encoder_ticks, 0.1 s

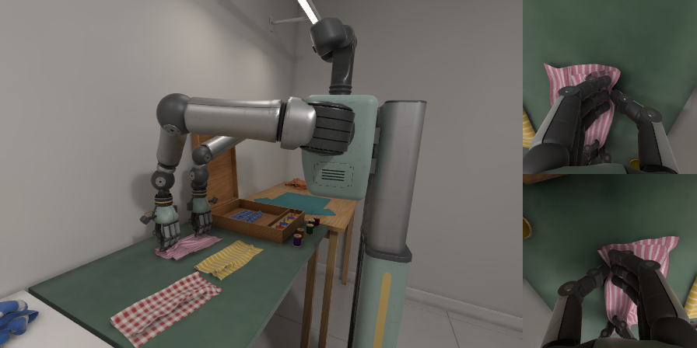R joints 95 10 -120 81 -61 10 -3, 554 -52 24, -2 1 -100, -96 26 2, 0, tips 0 -9 144, 23 7 147, 0 8 146, -23 8 146. L joints 96 11 -126 73 -59 17 -37, 598 103 25, -3 0 -100, 98 -19 -3, 0, tips 0 9 144, 23 -7 146, 0 -8 145, -23 -5 147. Torso joints 736. Base. Camera 39 819 437, 29 -94 -16, -95 -30 5
3127,2158,677,2968,1350,2164,2019,0,0,-9,144,23,7,147,0,8,146,-23,8,146,3140,2174,620,2874,1375,2240,1627,0,0,9,144,23,-7,146,0,-8,145,-23,-5,147,736,0,0,2048

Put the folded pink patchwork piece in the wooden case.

3142,2159,674,2988,1353,2165,2030,0,0,-6,143,23,7,147,0,2,143,-23,9,146,3149,2183,627,2899,1371,2229,1638,0,0,6,143,23,-7,146,0,-2,143,-23,-5,147,738,0,0,2048
